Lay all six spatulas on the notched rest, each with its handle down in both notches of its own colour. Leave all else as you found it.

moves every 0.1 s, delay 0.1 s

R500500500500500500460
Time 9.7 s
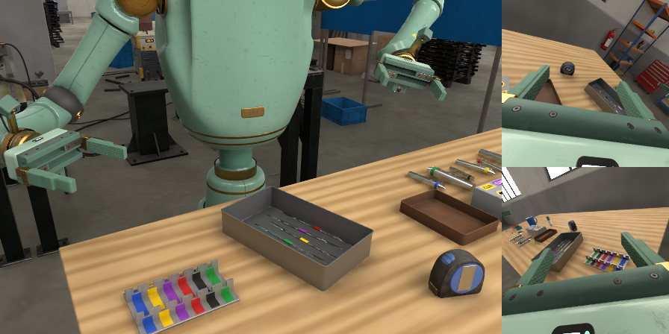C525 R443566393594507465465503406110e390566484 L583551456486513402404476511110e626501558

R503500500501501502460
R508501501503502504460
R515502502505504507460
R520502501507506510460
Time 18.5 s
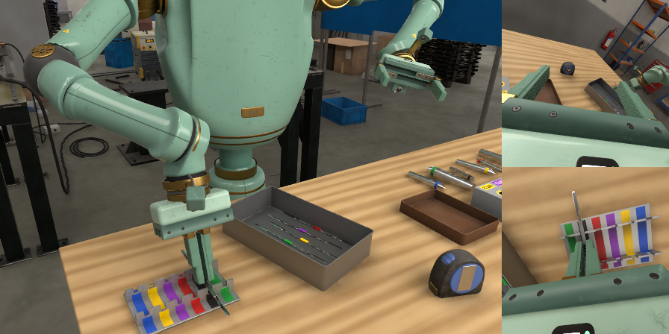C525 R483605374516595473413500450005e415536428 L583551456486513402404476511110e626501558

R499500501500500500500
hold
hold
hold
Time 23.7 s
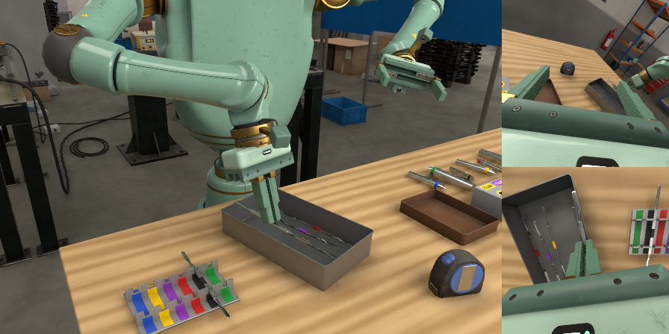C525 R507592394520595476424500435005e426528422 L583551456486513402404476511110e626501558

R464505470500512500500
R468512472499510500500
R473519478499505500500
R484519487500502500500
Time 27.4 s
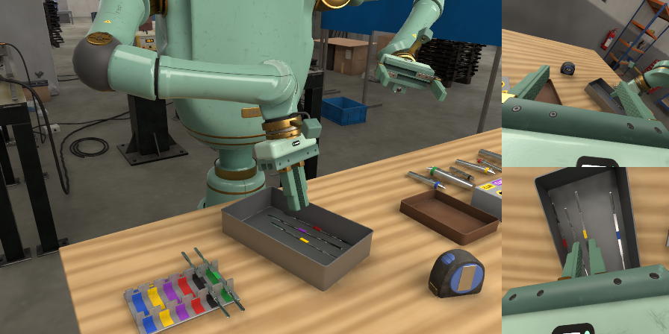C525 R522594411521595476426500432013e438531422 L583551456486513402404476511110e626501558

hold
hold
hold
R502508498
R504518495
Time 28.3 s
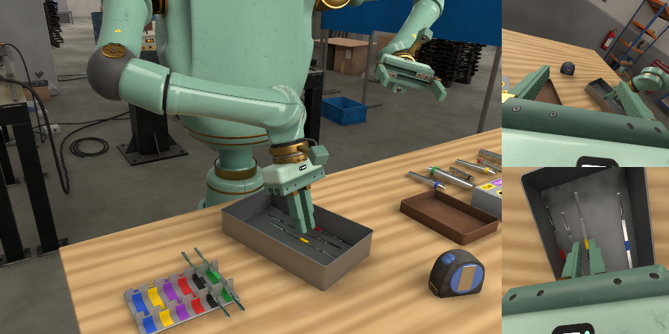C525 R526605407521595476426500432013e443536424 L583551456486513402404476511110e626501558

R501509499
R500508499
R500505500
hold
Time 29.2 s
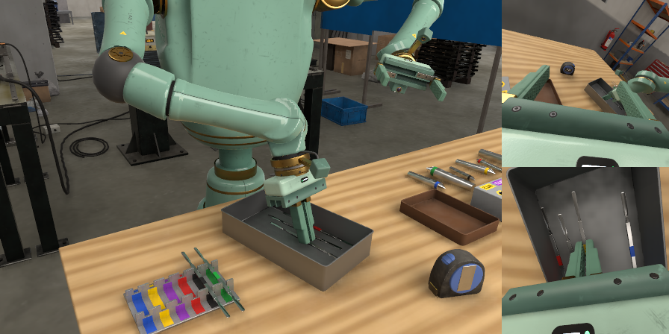C525 R526609407522595476426500432005e445537425 L583551456486513402404476511110e626501558

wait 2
R500493500
R499484499
R496473497
R492468494
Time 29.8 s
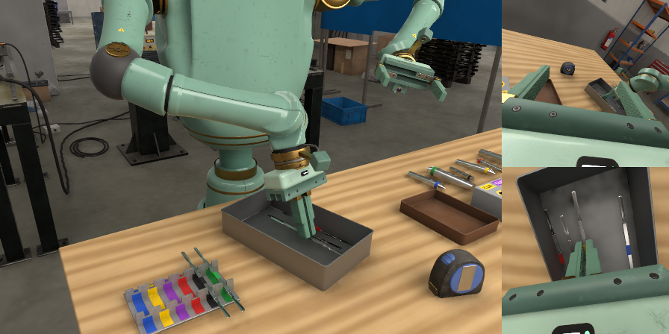C525 R526605406522595476426500432005e444535424 L583551456486513402404476511110e626501558

R485471487501500500500
R480478482
R482485484
R488491490
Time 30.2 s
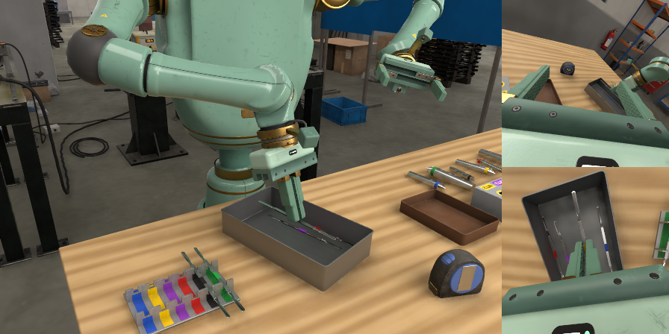C525 R519593400522595477426500432005e437528421 L583551456486513402404476511110e626501558

R494496495
hold
hold
hold
R491499494500501500500
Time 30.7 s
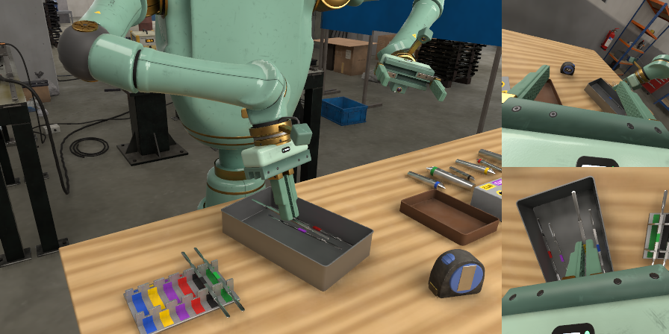C525 R517592398522595477426500432005e434527421 L583551456486513402404476511110e626501558

R481499487500502500500
R470499480500504500500
R462499475500505500500
R458499473500505500500
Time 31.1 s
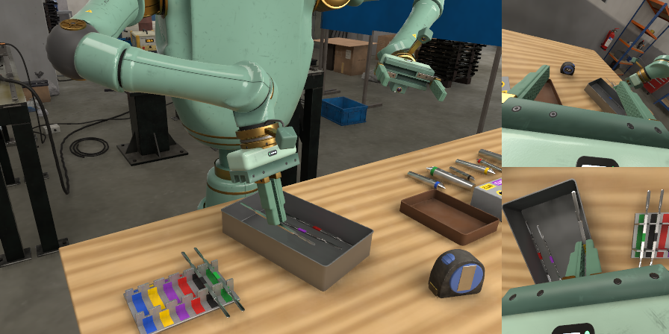C525 R509592393521595476424500435005e428526421 L583551456486513402404476511110e626501558

R457499472500506500500
R457499472500506500500
R457500472499506501500
R457501472499507501500
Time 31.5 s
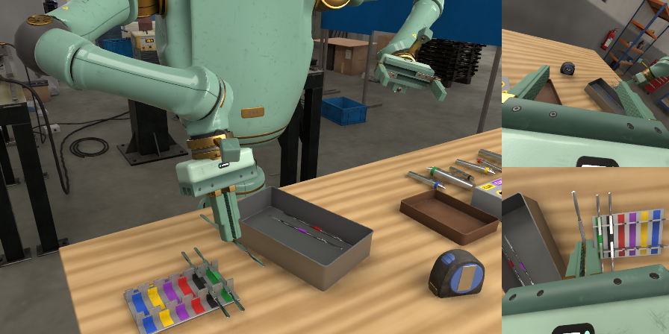C525 R490592381519595475419501441005e415524423 L583551456486513402404476511110e626501558

R458504473500507500500
R461512475500505500500
R467519478500503500500
R480520486
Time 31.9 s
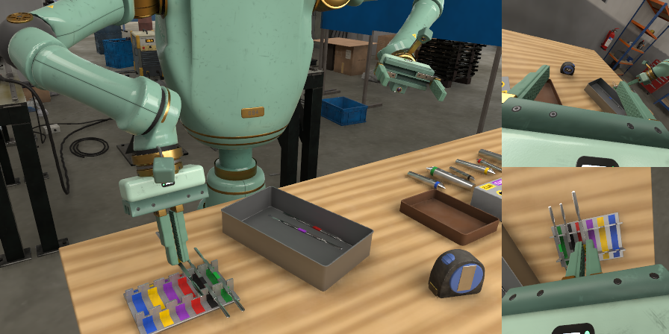C525 R472594369516595473414500449005e407524426 L583551456486513402404476511110e626501558

R492518495
R499510500
R500503501
hold
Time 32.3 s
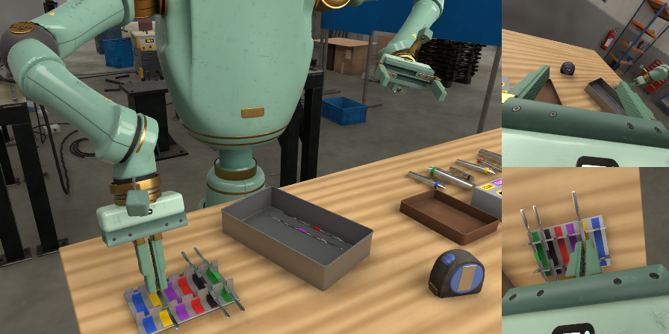C525 R467602365516595473413500450005e407528427 L583551456486513402404476511110e626501558

hold
R500500500
R500502500
R500504500
R500505500
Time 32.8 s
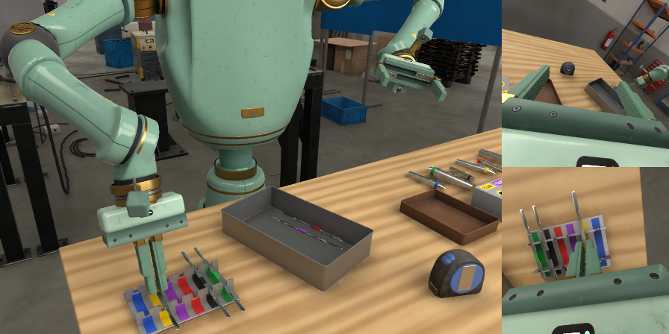C525 R467602365516595473413500450005e407528427 L583551456486513402404476511110e626501558

R500504501
R500504501
R500504500
R500504500
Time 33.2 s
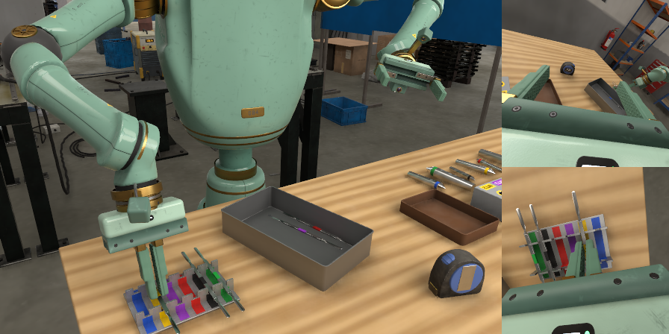C525 R467604366516595473413500450005e408529427 L583551456486513402404476511110e626501558

R500503500500500500510
R500501501500500500508
hold
hold
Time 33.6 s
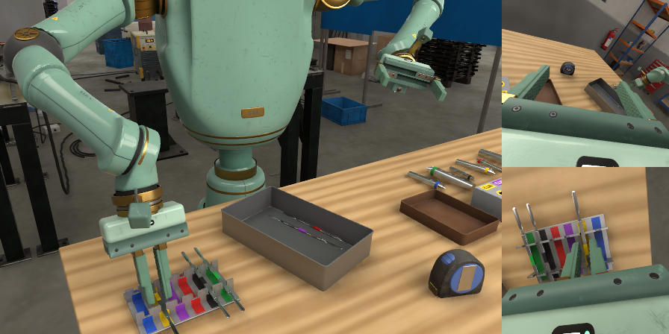C525 R467606365516595473413500450013e408530427 L583551456486513402404476511110e626501558

hold
hold
R500489500
R501478501
R509471509
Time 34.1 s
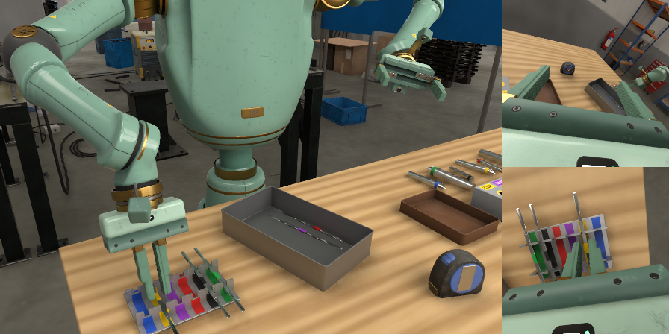C525 R467603365516595472413500450013e408529427 L583551456486513402404476511110e626501558

R518469518
R527477527500497500500
R534488533500493500500
R537495536500492500500
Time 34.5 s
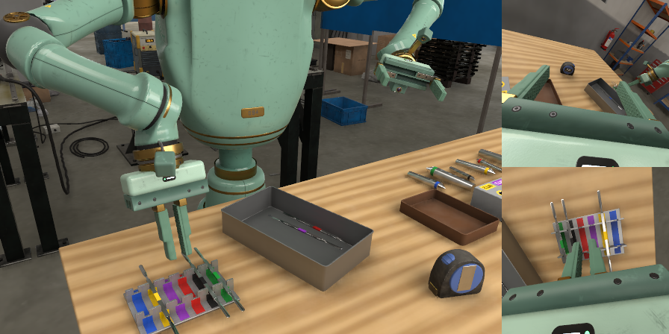C525 R476592375517595473415500447013e406524427 L583551456486513402404476511110e626501558

R537498536501493500500e516499494
R537500536501494500500
R537500536500495500500
R537500537500494500500
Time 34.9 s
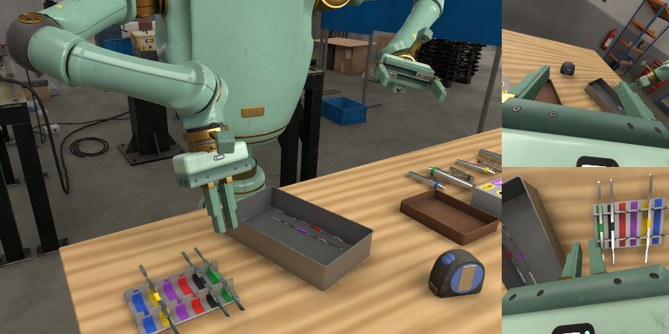C525 R493591390519595475421500439013e413524424 L583551456486513402404476511110e626501558

R537500536501494500500
R537500536501494500500
R536500536500494500500
R535501535500494500500
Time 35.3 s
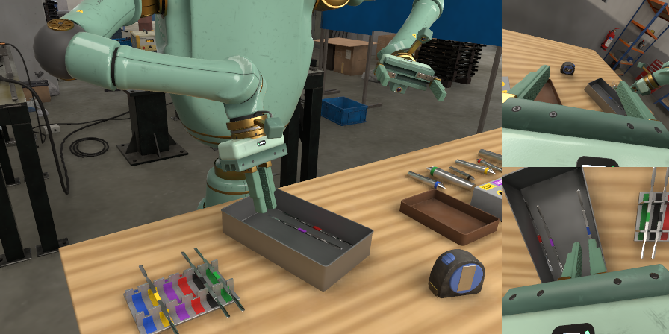C525 R509591406521595477427500432013e424526422 L583551456486513402404476511110e626501558

R533503532501494500500
R524507524
R514509515500499500500
R506505507
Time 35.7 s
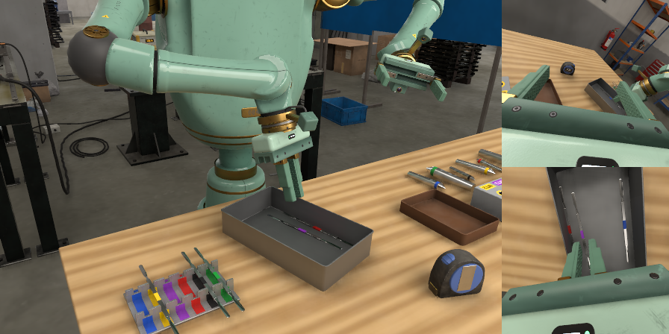C525 R521594418522595479431500427013e437529422 L583551456486513402404476511110e626501558

R501501502
hold
hold
R502508498
R505518495500499500500
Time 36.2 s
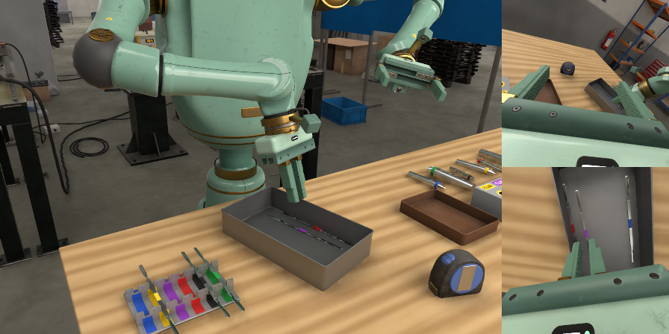C525 R522595419523595479431500427013e439530422 L583551456486513402404476511110e626501558

R507524493
R507525493
R505520495
R503513497
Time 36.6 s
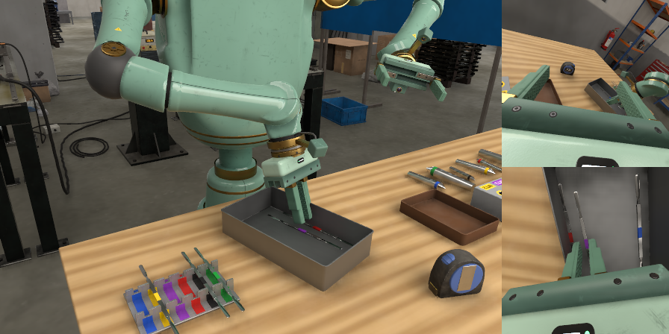C525 R526605416522595479432500427013e442535424 L583551456486513402404476511110e626501558

R501510498
R501508499
hold
R500501500
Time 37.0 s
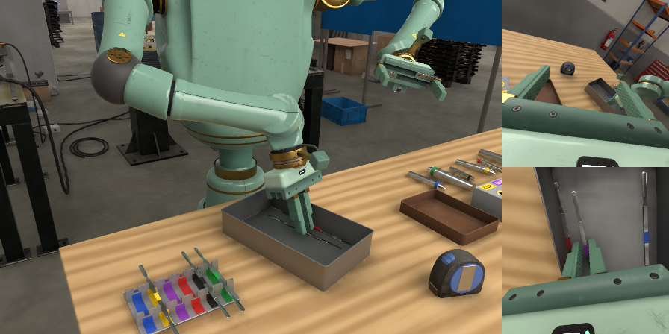C525 R526609415523595479432500427013e444538426 L583551456486513402404476511110e626501558

R500501500500500500487
hold
hold
hold
hold
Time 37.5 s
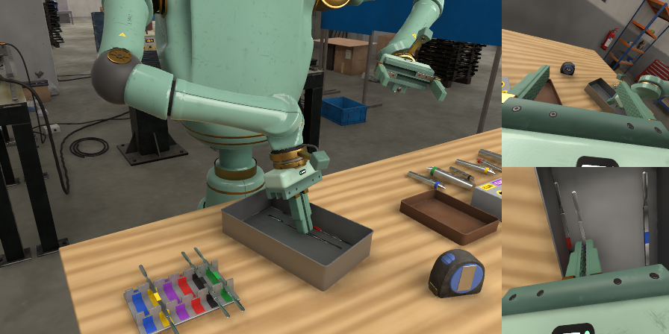C525 R526609415523595479432500427005e444538426 L583551456486513402404476511110e626501558

hold
R500493500
R499484500
R497474497
R493468492
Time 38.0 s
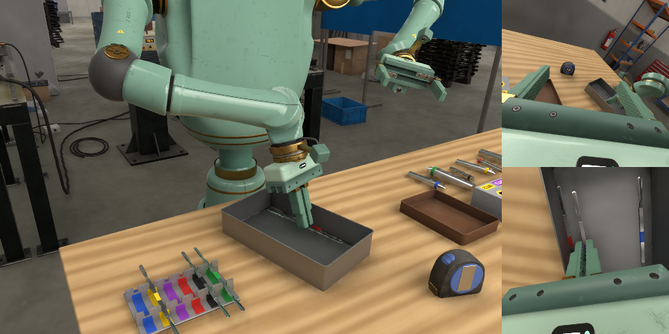C525 R526605415523595479432500427005e443536425 L583551456486513402404476511110e626501558

R487471485
R483478480
R484486482
R489491487
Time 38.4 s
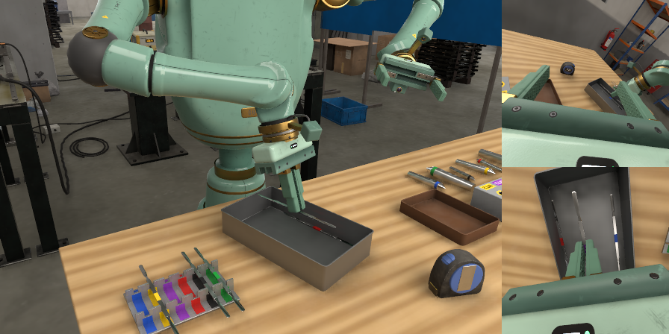C525 R520593408523595479432500427005e437529422 L583551456486513402404476511110e626501558

R495495494
R499498498
hold
hold
R491500494500502500500
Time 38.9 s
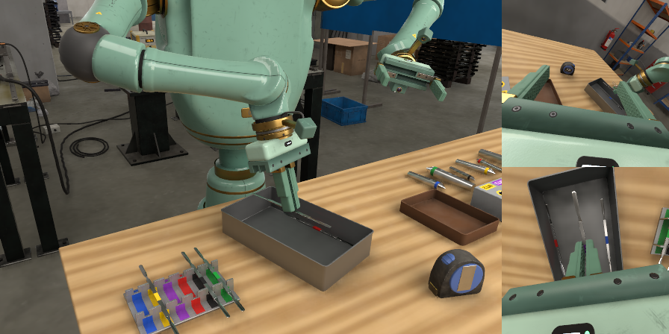C525 R518592406523595479432500427005e434527421 L583551456486513402404476511110e626501558

R482499486500503500500
R472499478500505499500
R465499472500506500500
R462499469500507500500
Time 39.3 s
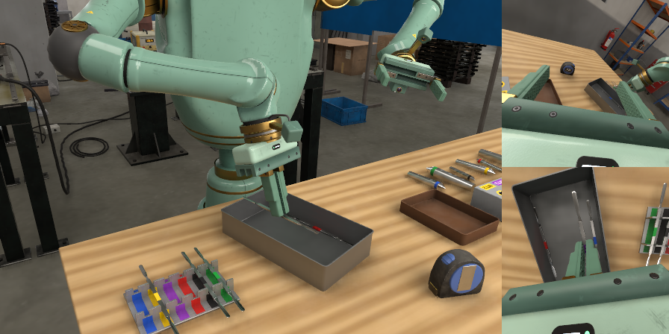C525 R511592400522595478429500430005e428526421 L583551456486513402404476511110e626501558

R461499468500508500500
R460499468500507500500
R460500468499508500500
R461501468499509500500
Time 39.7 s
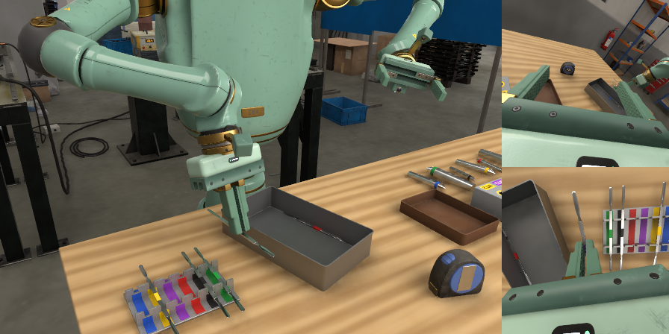C525 R494591386520595476422501438005e416525423 L583551456486513402404476511110e626501558

R461505469500510501500
R464512471500507501500
R470518476500504500500
R481520485
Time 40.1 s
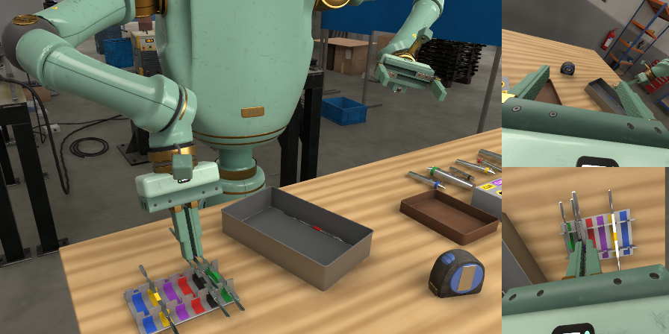C525 R477594372516595474414500448005e410525425 L583551456486513402404476511110e626501558

R492518494
R499510500
hold
hold
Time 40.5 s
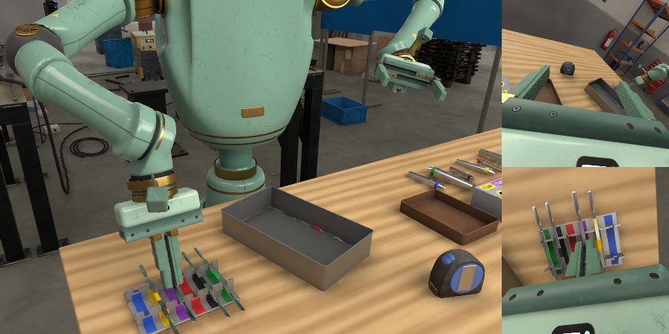C525 R472602368516595473413500450005e410528427 L583551456486513402404476511110e626501558

hold
hold
R500500500
R500502500
R500504500
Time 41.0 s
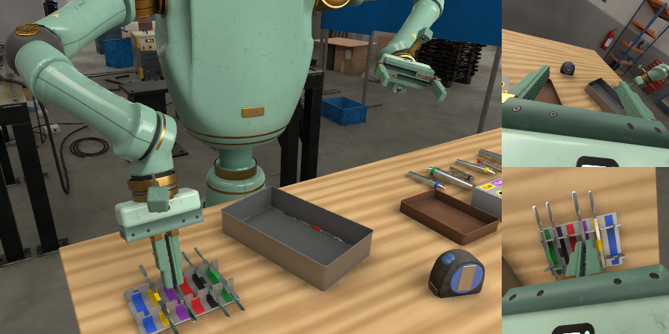C525 R472602368516595473413500450005e410528427 L583551456486513402404476511110e626501558

R500504500
R500504501
R500504501
R500504500
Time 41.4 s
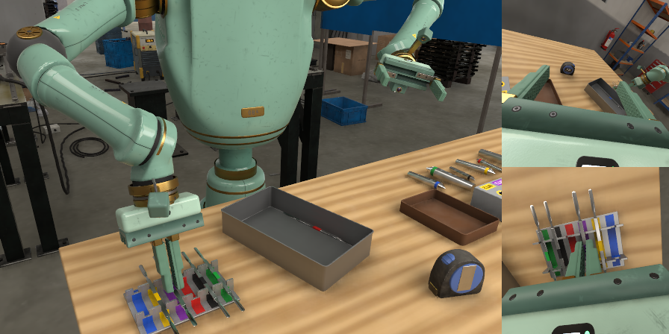C525 R472604368516595473413500450005e410529427 L583551456486513402404476511110e626501558

R500504500
R500504500499500500510
R500502500499500500508
hold
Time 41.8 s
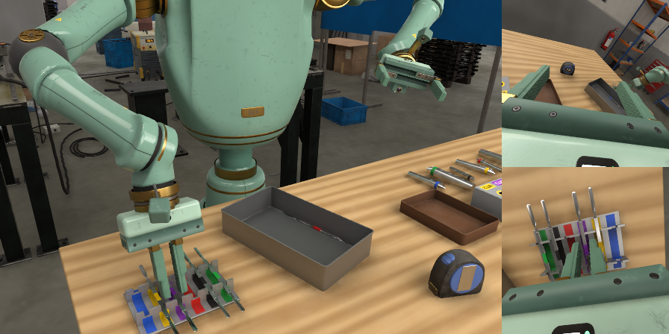C525 R472606368516595473413500450015e411530427 L583551456486513402404476511110e626501558

hold
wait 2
R500490501
R501480502
R507472507
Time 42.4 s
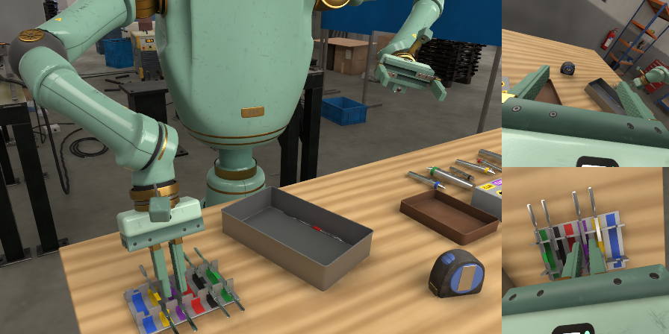C525 R472604368516595473413500450013e410530427 L583551456486513402404476511110e626501558

R514469515500499500500
R523476523500496501500
R531486530499492503500e510491493
R534494533498491503500e515494493
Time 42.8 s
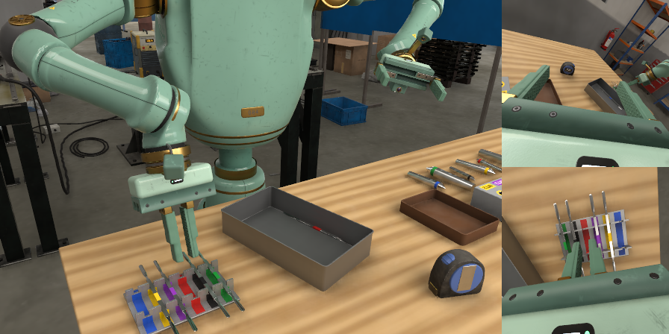C525 R478593374516595472415499448013e409524426 L583551456486513402404476511110e626501558

R534498533498492502500
R534499534499492502500
R534500535499492502500
R533502533498492502500
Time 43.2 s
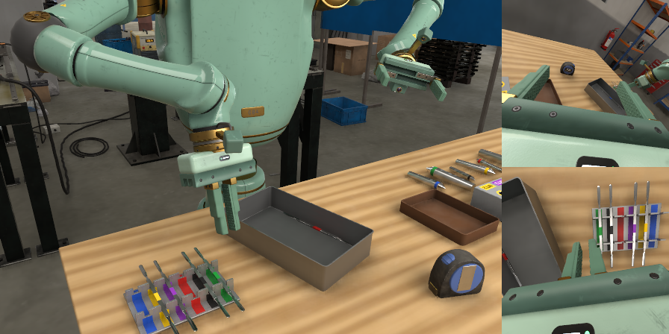C525 R493591389516595472422494437013e416523423 L583551456486513402404476511110e626501558

R530504530498493502500
R522507523500496502500
R513508514
R506505506500499500500
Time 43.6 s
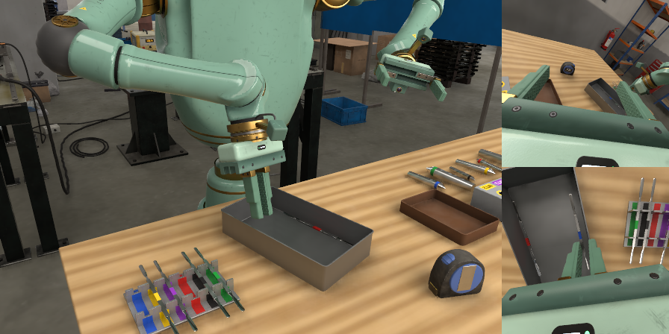C525 R506593401515595471429490430013e427525421 L583551456486513402404476511110e626501558

hold
R500500501
hold
R500501500
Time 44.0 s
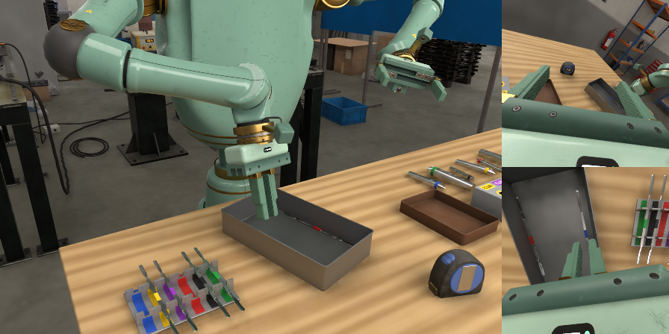C525 R508594403515595471430490430013e429526421 L583551456486513402404476511110e626501558

R502510497
R505520494
R506523492
R506522493
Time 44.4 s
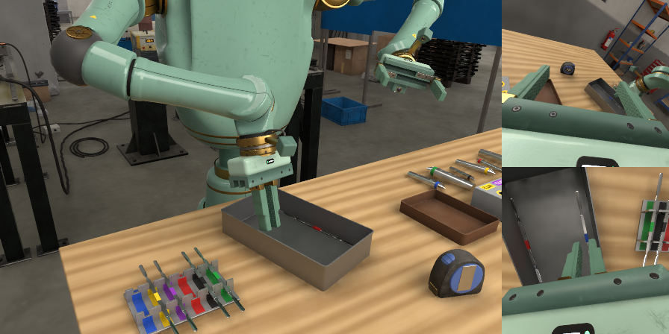C525 R509600401515595472430490430013e430529422 L583551456486513402404476511110e626501558

R504518494
R502513496
R500509498
R500507499
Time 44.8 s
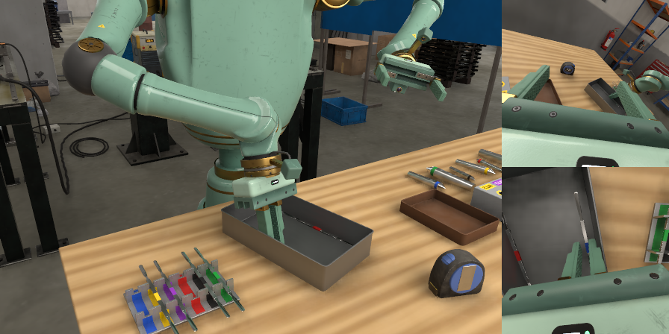C525 R511608399515595472430490430013e434533423 L583551456486513402404476511110e626501558

R500504500
hold
hold
R500501500500500500487
hold
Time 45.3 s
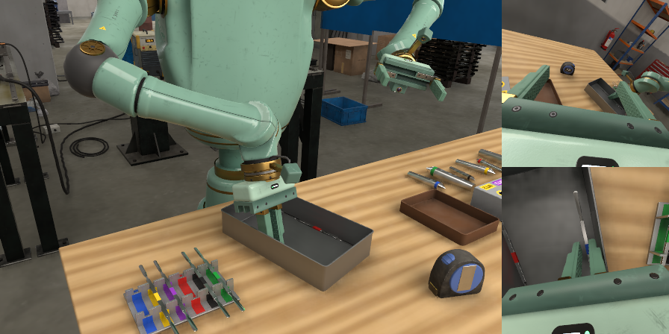C525 R511609399516594471430490430013e434534424 L583551456486513402404476511110e626501558

R499501500
hold
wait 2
R500492501
R502481503
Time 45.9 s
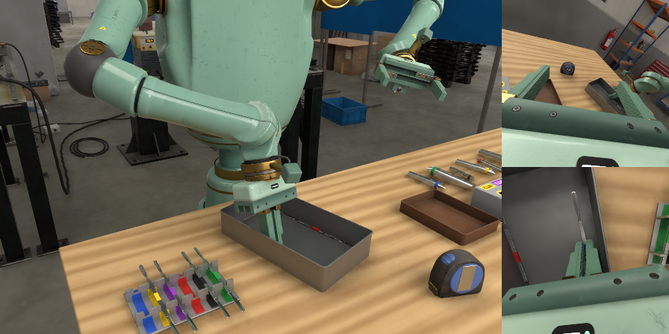C525 R511609399516594471430490430005e434534424 L583551456486513402404476511110e626501558

R504469503502500498500
R505464504504500497500
R504469502505500496500
R503479501505500495500
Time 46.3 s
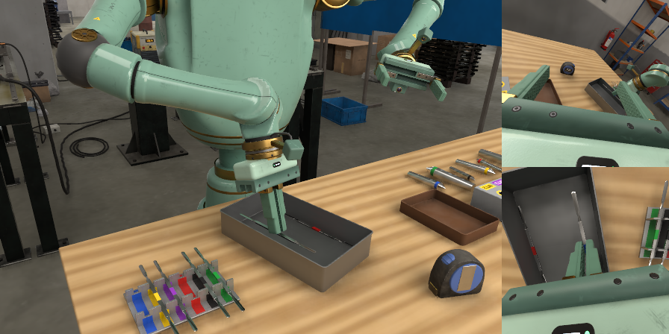C525 R512597400518595474429494430005e432529422 L583551456486513402404476511110e626501558

R502490500
hold
hold
hold
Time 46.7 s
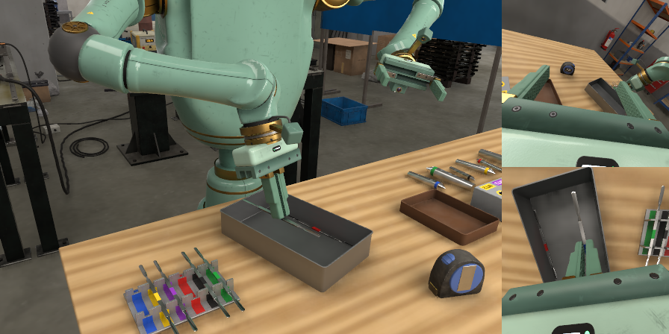C525 R513592400522595478429500429005e430527421 L583551456486513402404476511110e626501558

R491499494500502500500
R480499486500503500500
R469499477500504500500
R461500472500506500500
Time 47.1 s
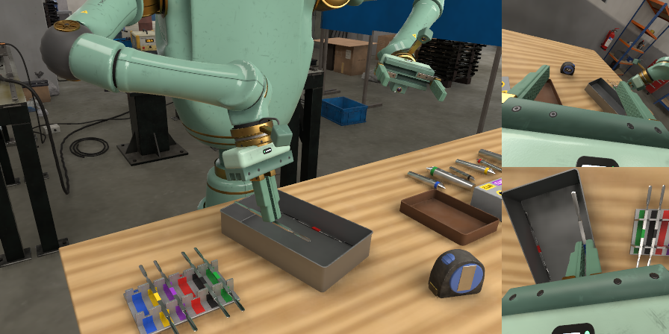C525 R508592396522595477427500432005e427526422 L583551456486513402404476511110e626501558

R457499469500506500500
R456499468500506500500
R456499468500507500500
R456500469500507500500
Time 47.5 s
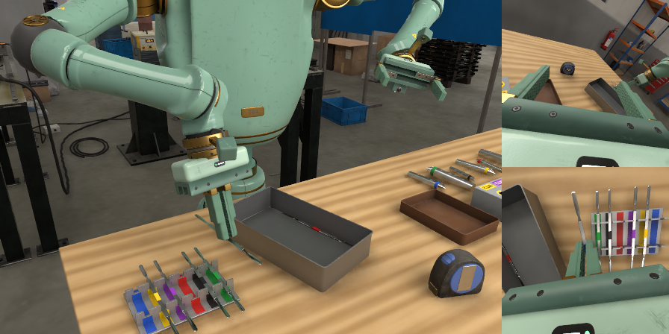C525 R489592382520595476421501439005e414525424 L583551456486513402404476511110e626501558

R457500469499508500500
R457503469499508501500
R460511471500506501500
R465518475500504500500
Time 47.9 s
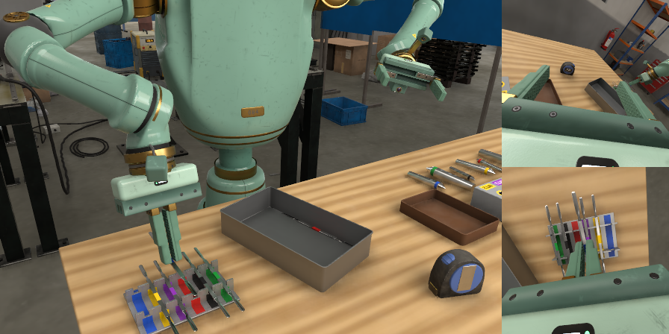C525 R470593368516595473415500448005e406524427 L583551456486513402404476511110e626501558

R478520484
R491519494
R498512499
hold
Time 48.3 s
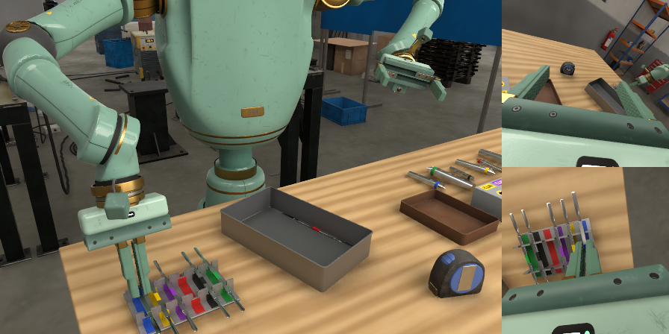C525 R462601362516595473413500450005e406527428 L583551456486513402404476511110e626501558

hold
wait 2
R500501501
R500503501
R500504500
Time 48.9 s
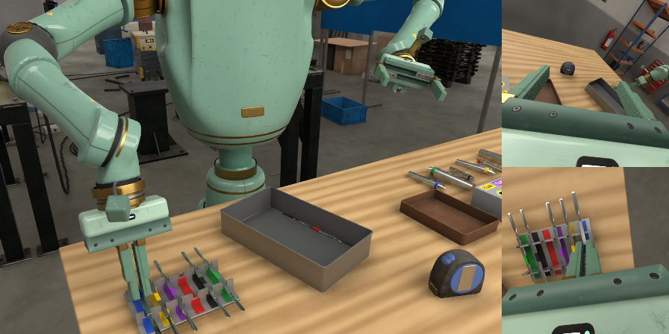C525 R462602362516595473413500450005e406528428 L583551456486513402404476511110e626501558

R500504500
R500503500
R500503500
R500503500
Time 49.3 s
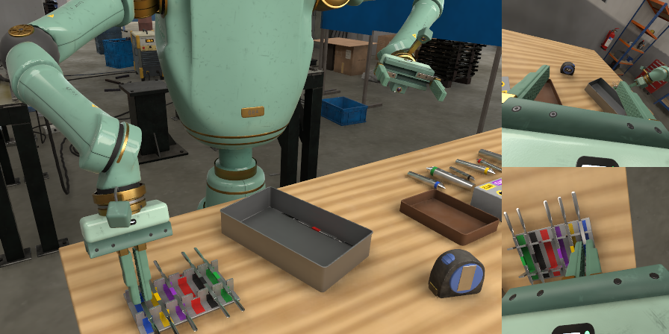C525 R462604362516595473413500450005e407529428 L583551456486513402404476511110e626501558

R500503500
R500503500500501500510
R500501501500500500508
R500500501500500500500
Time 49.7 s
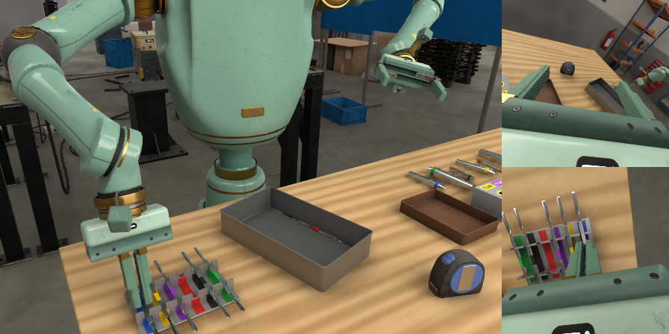C525 R462605362515595473413500451007e407530428 L583551456486513402404476511110e626501558

hold
hold
hold
R500489500
R501478502
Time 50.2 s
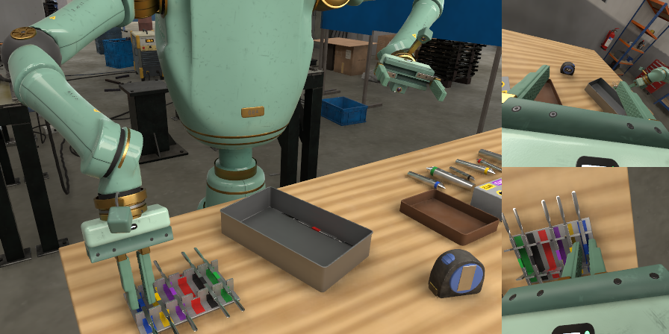C525 R462606362515595473413500451013e407530428 L583551456486513402404476511110e626501558

R510470510
R521470519500499500523
R530478526500497500500
R536489532500495500500
